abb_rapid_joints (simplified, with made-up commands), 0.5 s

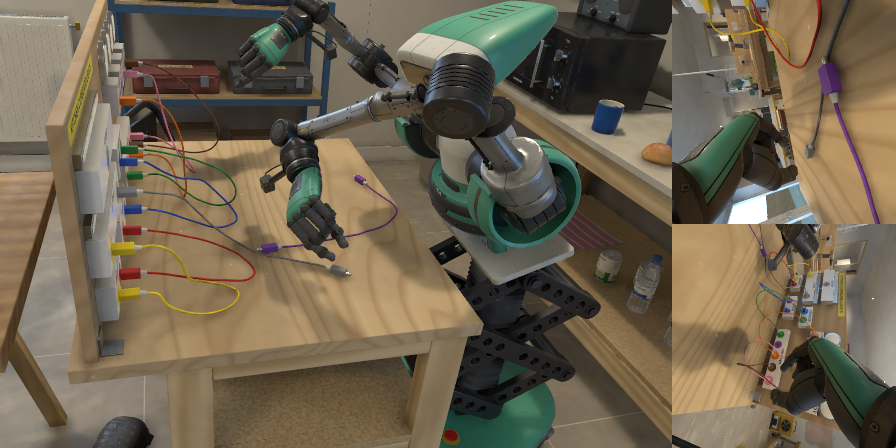R joints 141 78 -83 118 97 -66 -40, 556 -264 183, 66 -25 -71, 35 94 0, 18, tips 15 24 124, 16 70 126, 6 43 74, -10 40 66, -21 39 60. L joints 160 14 -138 103 108 -115 85, 463 227 50, -61 54 -58, -66 -75 -1, 18, tips 15 -24 124, 15 -70 125, 6 -44 74, -10 -40 66, -22 -39 59. Torso joints 88. Base. Camera 715 1016 569, -26 -83 -50, -96 25 9
T_ROB_R: MoveAbsJ [140.6,78.4,-83.2,117.7,96.6,-65.6,-40.0], v10, fine, tool0;
T_ROB_R: g_MoveTo 17.6;
T_ROB_R: Set_thumb [14.9,24.0,124.4];
T_ROB_R: Set_index [15.6,70.0,125.6];
T_ROB_R: Set_middle [6.0,43.2,74.0];
T_ROB_R: Set_ring [-9.7,40.1,65.7];
T_ROB_R: Set_little [-21.2,38.8,59.6];
T_ROB_L: MoveAbsJ [160.1,14.0,-137.9,102.6,107.9,-114.8,84.9], v10, fine, tool0;
T_ROB_L: g_MoveTo 18.1;
T_ROB_L: Set_thumb [15.4,-23.7,124.4];
T_ROB_L: Set_index [15.1,-70.2,125.4];
T_ROB_L: Set_middle [6.5,-43.6,73.7];
T_ROB_L: Set_ring [-10.0,-40.2,65.7];
T_ROB_L: Set_little [-21.7,-39.1,59.2];
Set_torso [88.0];
Set_base [0.0,0.0,0.0];

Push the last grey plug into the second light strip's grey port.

T_ROB_R: MoveAbsJ [140.5,78.5,-83.3,117.8,96.6,-65.4,-40.1], v10, fine, tool0;
T_ROB_R: g_MoveTo 17.7;
T_ROB_R: Set_thumb [14.8,23.9,124.4];
T_ROB_R: Set_index [15.5,69.7,125.6];
T_ROB_R: Set_middle [6.0,43.3,74.0];
T_ROB_R: Set_little [-21.3,39.1,59.0];
T_ROB_L: MoveAbsJ [158.7,13.4,-138.9,101.0,109.7,-114.8,85.7], v20, fine, tool0;
T_ROB_L: g_MoveTo 18.0;
T_ROB_L: Set_thumb [15.3,-23.9,124.4];
T_ROB_L: Set_index [15.0,-69.9,125.4];
T_ROB_L: Set_middle [6.5,-43.7,74.0];
T_ROB_L: Set_little [-21.5,-39.1,59.3];
Set_base [-0.1,0.0,0.0];
